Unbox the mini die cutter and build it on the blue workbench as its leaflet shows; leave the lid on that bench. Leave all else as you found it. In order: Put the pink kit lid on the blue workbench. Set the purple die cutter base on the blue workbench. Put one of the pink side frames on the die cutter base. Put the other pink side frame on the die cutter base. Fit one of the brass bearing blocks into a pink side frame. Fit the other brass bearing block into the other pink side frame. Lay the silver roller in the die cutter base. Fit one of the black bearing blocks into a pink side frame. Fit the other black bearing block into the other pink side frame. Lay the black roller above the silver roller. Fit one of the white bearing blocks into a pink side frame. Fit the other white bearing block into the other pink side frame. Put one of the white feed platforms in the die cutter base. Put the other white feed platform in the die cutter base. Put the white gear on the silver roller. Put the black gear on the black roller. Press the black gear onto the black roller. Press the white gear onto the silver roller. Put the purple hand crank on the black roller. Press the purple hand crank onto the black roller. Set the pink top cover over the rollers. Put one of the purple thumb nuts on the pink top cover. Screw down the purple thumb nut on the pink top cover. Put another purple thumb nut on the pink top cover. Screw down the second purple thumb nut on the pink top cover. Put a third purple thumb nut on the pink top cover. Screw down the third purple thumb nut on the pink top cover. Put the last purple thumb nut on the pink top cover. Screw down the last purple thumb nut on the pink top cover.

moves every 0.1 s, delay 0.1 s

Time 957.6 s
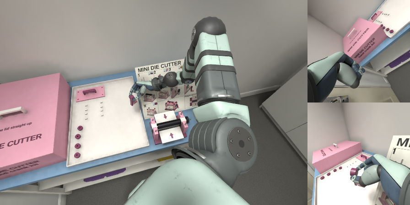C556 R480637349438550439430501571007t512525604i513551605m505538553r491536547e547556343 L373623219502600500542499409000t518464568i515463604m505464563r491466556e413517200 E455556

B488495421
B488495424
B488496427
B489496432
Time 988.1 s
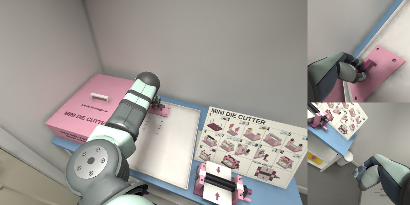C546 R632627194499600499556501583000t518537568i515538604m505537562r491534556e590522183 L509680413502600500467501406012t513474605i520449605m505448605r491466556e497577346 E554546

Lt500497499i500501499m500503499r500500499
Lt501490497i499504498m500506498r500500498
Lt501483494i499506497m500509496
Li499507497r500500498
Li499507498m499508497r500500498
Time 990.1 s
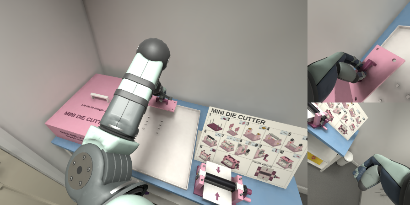C546 R632627194499600499556501583000t518537568i515538604m505537562r491534556e590522183 L518647398502600500464501407009t513472604i519450605m505451605r491464547e504539334 E554546

L516454473500501500500e509463467
L516454473500502500500e508465465
L516454472
L516455471499502500500
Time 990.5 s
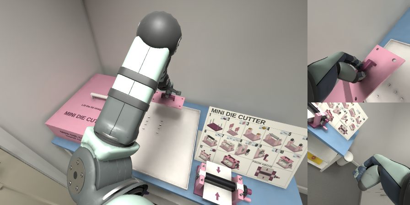C546 R632628194499600499556501583000t518537568i515538604m505537562r491534556e590522183 L526628387501600501461501408009t513472604i519450605m505451605r491464547e506523318 E554546

L518458469
L520464467500502500500
L523478461500502500500
L527492456500503500500
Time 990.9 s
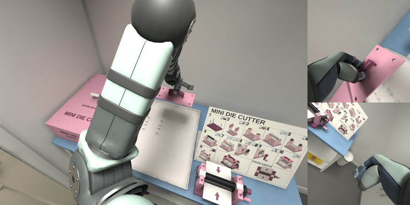C546 R632628194499600499556501583000t518537568i515538604m505537562r491534556e590522184 L534612373501600500459501409009t513472604i519450605m505451605r491464547e508513300 E554546

L528503455500503500500
L528511456500503500500
L525521459499503500500e520508480
L523528462499503500500e515509495
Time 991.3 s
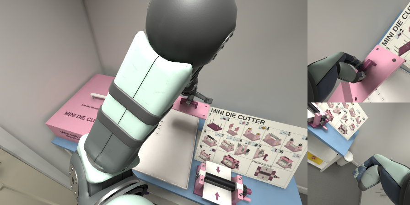C546 R632628194499600499556501583000t518537568i515538604m505537562r491534556e590522184 L546614354501600500455501411009t513472604i519450605m505451605r491464547e515514288 E554546

L523531463500502500500e511509505
L523531463500502500500e512511510
L523530463500503500500e516515511
L523530462500503500500e519519512
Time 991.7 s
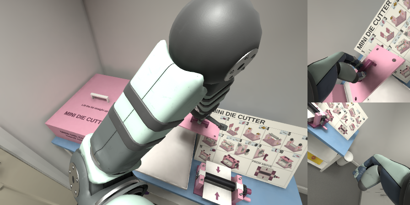C546 R632628194499600499556501583000t518537568i515538604m505537562r491534556e589522184 L556628337500600500451500413009t513472604i519450605m505451605r491464547e521518290 E554546

L522529463500502500500e520522513
L519528467500502500500e522525508
L513525479e520524508
L505521490e514521512
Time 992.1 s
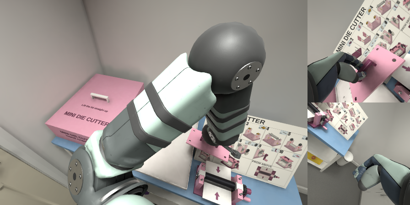C546 R632628194499600499556501583000t518537568i515538604m505537562r491534556e589522184 L565640322500600500448500414009t513472604i519450605m505451605r491464547e529528294 E554546

L500512497e507513510
Le502505504
hold
hold
